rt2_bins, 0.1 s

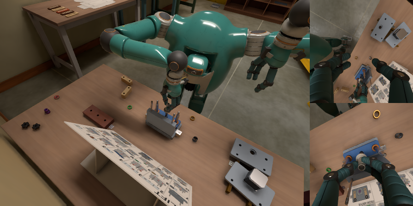R 391 -66 149, 0 -1 -100, 56 83 -1, 7, tips 0 -15 145, 12 8 146, -12 11 145. L 319 224 333, -1 0 -100, 98 21 -1, 50, tips 0 34 146, 12 -33 147, -12 -33 146. Base. Camera 851 4 682, -63 -19 -75, -34 94 6

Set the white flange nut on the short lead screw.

0 128 128 128 128 128 88 255 128 129 128 128 127 128 128 127 128 128 128 128 128 128 128 155 128 128 128 128 128 128 128 128 128 128 128 128
